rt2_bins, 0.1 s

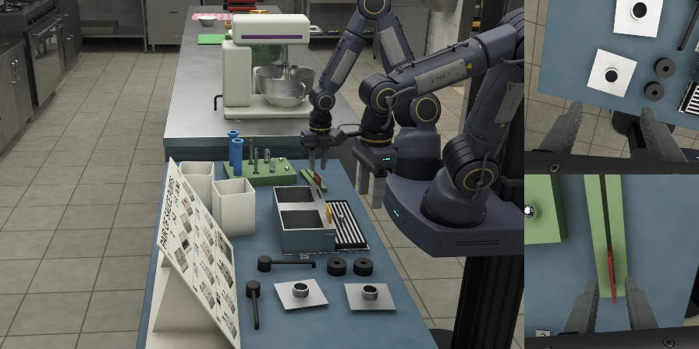R 338 -268 76, 0 0 -100, -99 -17 0, 26. L 340 352 271, 0 0 -100, 18 -98 0, 58. Base. Camera 668 1473 820, -8 -91 -40, -100 8 1

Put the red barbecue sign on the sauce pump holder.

0 128 129 121 128 128 128 194 128 128 128 128 128 128 120 128 128 128
